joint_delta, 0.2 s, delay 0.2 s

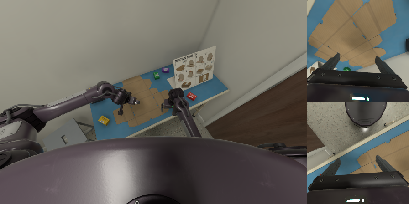R joints -3 1 -16 100 4 -96 12, 423 -132 113, 0 0 -100, 0 100 0, 110. L joints 46 49 -73 107 -53 -45 105, 483 151 163, 42 -8 -91, 31 95 6, 110. Torso joints 905. Base. Camera 120 0 797, 48 -1 -88, -2 -100 0

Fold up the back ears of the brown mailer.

R500500500501500498500500 L547567417526504564666500 T499
